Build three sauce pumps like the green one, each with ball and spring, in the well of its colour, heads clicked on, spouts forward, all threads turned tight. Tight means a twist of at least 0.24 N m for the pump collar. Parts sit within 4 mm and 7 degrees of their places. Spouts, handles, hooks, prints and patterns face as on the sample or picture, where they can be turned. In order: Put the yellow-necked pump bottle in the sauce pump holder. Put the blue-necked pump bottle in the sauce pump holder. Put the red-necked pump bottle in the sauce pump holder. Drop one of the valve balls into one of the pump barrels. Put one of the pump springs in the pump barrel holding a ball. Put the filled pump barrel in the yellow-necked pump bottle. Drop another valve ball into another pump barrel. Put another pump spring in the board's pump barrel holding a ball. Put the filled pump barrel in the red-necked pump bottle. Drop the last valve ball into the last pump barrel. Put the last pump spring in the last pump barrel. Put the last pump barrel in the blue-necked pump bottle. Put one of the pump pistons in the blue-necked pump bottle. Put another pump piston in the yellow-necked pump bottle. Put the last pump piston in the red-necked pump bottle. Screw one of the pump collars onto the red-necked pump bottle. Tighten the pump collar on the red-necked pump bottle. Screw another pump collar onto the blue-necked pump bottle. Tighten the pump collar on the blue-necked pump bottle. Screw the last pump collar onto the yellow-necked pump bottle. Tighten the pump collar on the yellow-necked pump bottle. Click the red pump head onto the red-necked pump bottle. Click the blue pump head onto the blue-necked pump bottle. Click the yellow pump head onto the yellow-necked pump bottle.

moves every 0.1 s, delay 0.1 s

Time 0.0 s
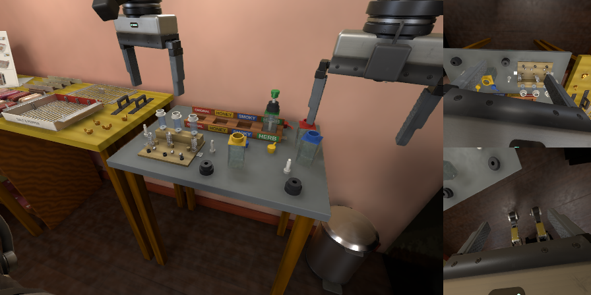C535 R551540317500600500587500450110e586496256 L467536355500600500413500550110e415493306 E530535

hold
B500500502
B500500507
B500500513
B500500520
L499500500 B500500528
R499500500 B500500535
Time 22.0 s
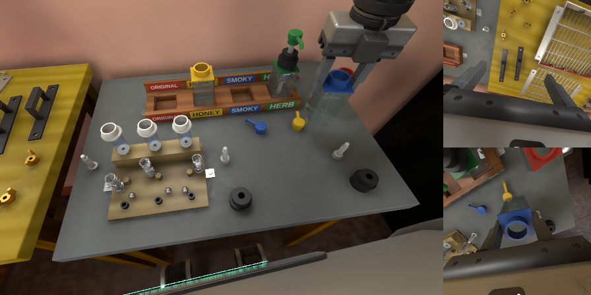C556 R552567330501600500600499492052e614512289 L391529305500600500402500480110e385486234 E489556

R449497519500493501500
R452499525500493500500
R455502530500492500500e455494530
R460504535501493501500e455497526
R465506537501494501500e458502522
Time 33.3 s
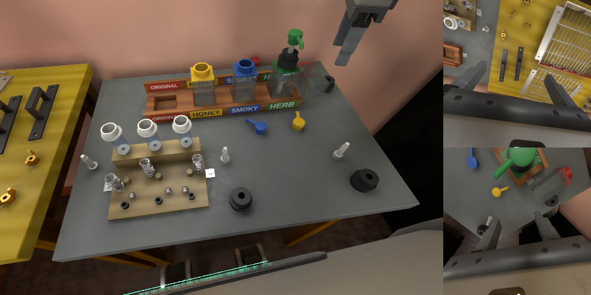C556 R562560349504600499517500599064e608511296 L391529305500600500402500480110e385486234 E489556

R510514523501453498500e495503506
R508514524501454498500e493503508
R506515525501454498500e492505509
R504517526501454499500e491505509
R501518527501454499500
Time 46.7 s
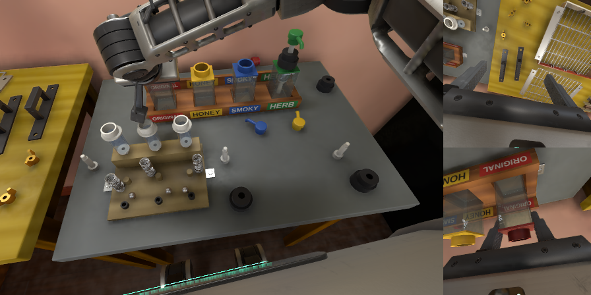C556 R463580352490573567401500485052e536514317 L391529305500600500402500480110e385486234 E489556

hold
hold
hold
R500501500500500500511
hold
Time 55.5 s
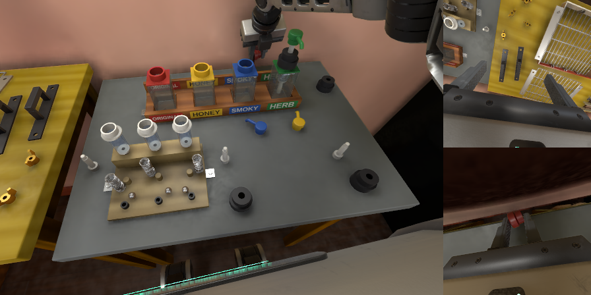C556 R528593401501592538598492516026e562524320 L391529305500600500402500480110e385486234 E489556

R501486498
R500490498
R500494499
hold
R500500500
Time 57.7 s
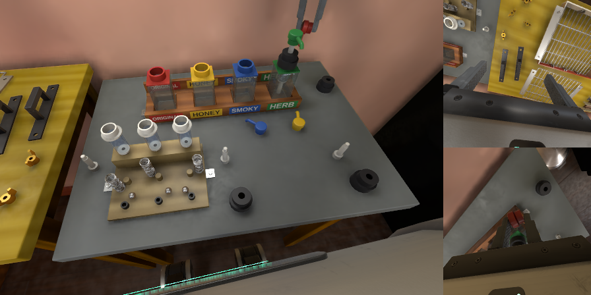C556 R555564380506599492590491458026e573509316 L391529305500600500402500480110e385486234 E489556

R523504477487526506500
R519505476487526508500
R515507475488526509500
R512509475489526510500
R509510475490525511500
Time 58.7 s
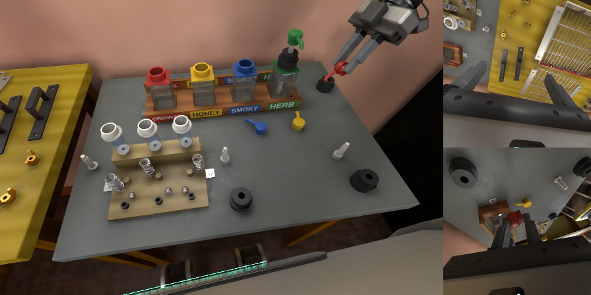C556 R571575352445579472522481404026e611520295 L391529305500600500402500480110e385486234 E489556

R505522476498524514500
R504524477499523513500
R503525479500521511500
R503526483501518509506
R502523488502514506500
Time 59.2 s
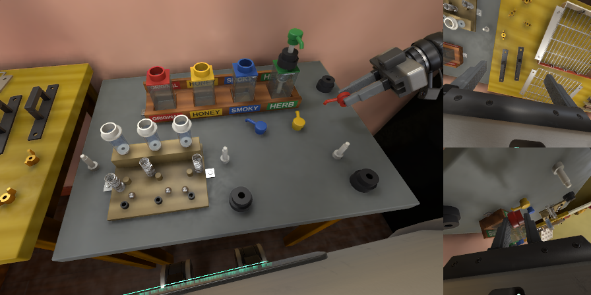C556 R573587340422563498485479403026e625528272 L391529305500600500402500480110e385486234 E489556

R501518491501510504500
R501513494501506503500
R501510496501504502500
hold
R500501499
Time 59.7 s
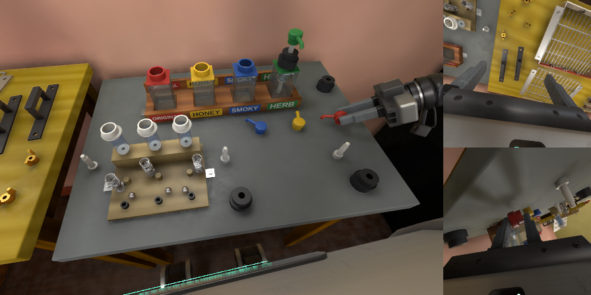C556 R573595336419557511473480406026e626529267 L391529305500600500402500480110e385486234 E489556

hold
R500500500
R500501500
R500504500499500500500
R500506500499501500500
R500507500
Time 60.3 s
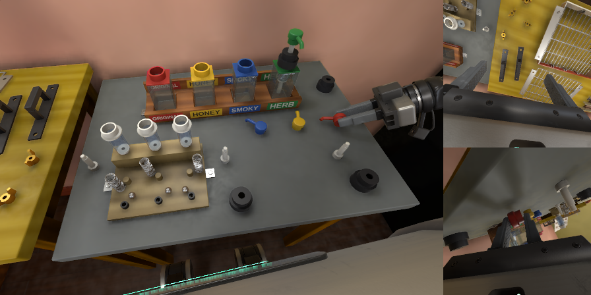C556 R573596336419557511472479406026e626529267 L391529305500600500402500480110e385486234 E489556

R500506500
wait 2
R500500500
hold
R500500500500500500512
hold
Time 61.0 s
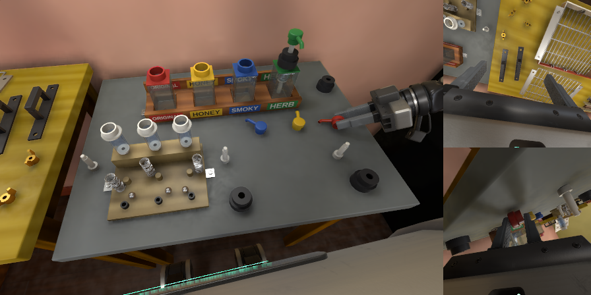C556 R573598336419557511472479406026e626530268 L391529305500600500402500480110e385486234 E489556

hold
hold
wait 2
R500490500500500500534
R500481500500499500500
R500479499500493499500
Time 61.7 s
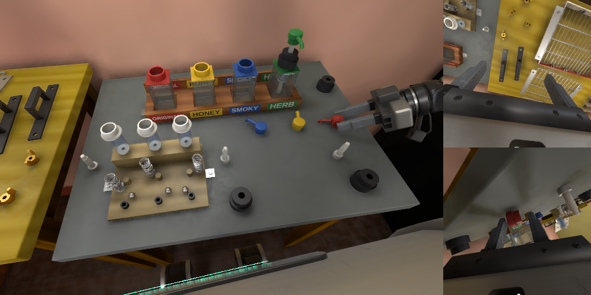C556 R573596336419557511472479406056e626529267 L391529305500600500402500480110e385486234 E489556

R500483499501485498500
R499490500503477498500
R499497500503472498500
R499501499503470498500e483496540
R498501499504469498500
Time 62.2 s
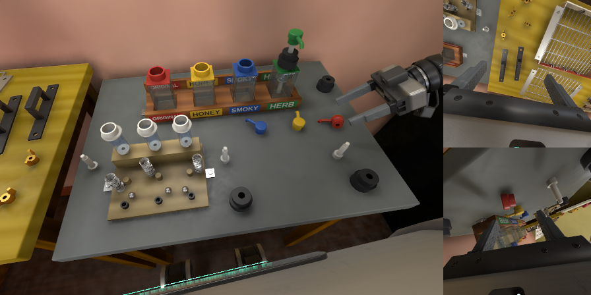C556 R573589336422560484507483402072e621528280 L391529305500600500402500480110e385486234 E489556

R498500500505469499500
R498501500504470499500
R498502500504470500500
R498501500505470501500
R497501500505469501500
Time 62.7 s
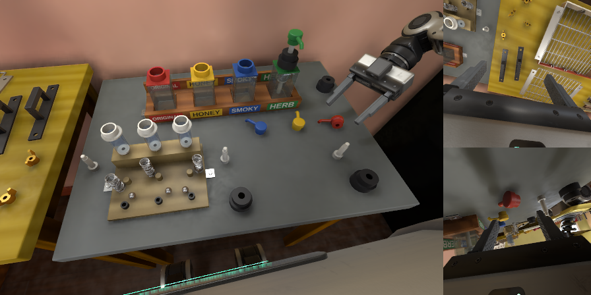C556 R572590336439563452554490417072e611529295 L391529305500600500402500480110e385486234 E489556

R497501500504469501500e474498524
R497501500503470502500
R497502500503472503500
R497506499503477503500
R498509499502483502500
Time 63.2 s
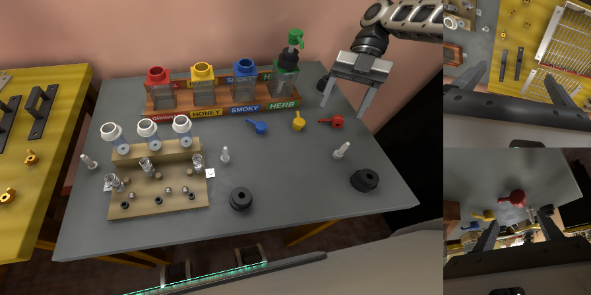C556 R571590336470566431591497458072e598529307 L391529305500600500402500480110e385486234 E489556

R499510499501491501500
R500509500
R501506500
hold
hold
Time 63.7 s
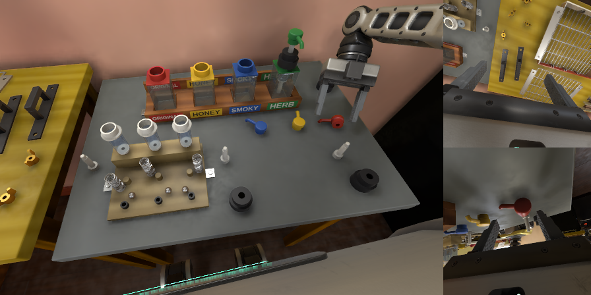C556 R571595335480567428596500473072e595531309 L391529305500600500402500480110e385486234 E489556

hold
R500504500
R500509501
R500511501
R499511500
R499509500
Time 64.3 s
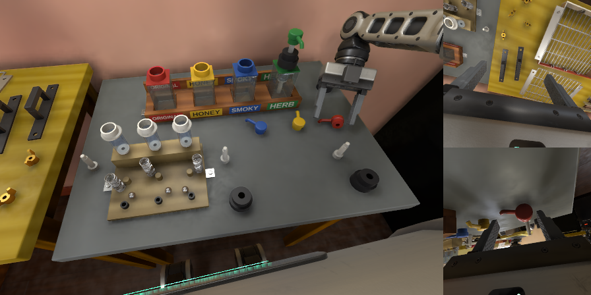C556 R571598335480567428596500473072e594533309 L391529305500600500402500480110e385486234 E489556

R500506500
hold
hold
hold
R500500500500500500497
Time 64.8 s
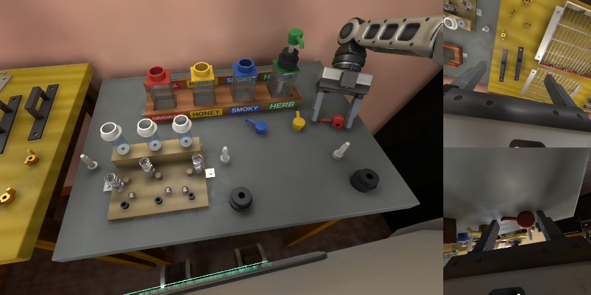C556 R570600335480567429596500473072e593534310 L391529305500600500402500480110e385486234 E489556

hold
R500500500500500500497
hold
R500500500500500500497
hold
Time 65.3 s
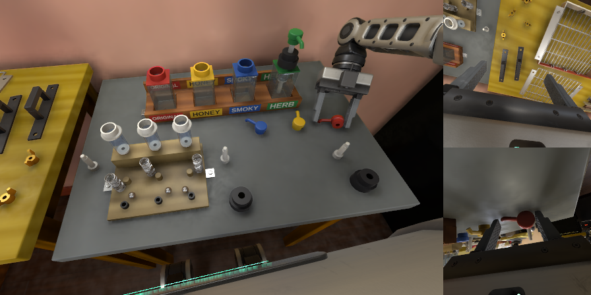C556 R570600335480567429596500473063e593534310 L391529305500600500402500480110e385486234 E489556

R500500500500500500497
hold
R500500500500500500497
hold
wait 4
R501496500504496499500e504490499
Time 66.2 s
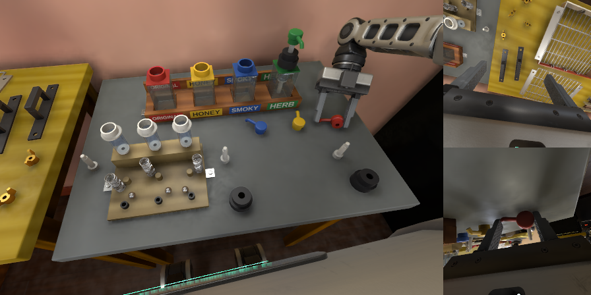C556 R570600335480567429596500473059e593534310 L391529305500600500402500480110e385486234 E489556

R501493500509491498500
R502493499515486497500
R503496499519482497500
R503498500522480499500
R502499500523479501500
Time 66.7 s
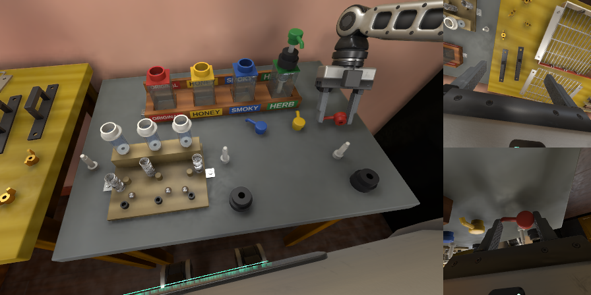C556 R572598335500585448600500499059e602524304 L391529305500600500402500480110e385486234 E489556

R501499500523478502500
R501500500522478504500
R501500500522479506500e526496470
R501500499522479508500
R500500499521479509500
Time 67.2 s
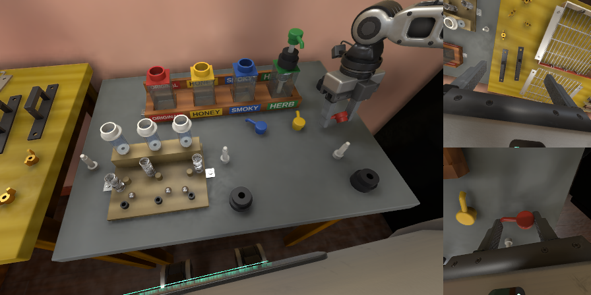C556 R572598335504599489592500539059e616522289 L391529305500600500402500480110e385486234 E489556

R500500500520479511500
R500500499519479513500
R500500498518478514500
R500500499517478515500
R500500499515479516500
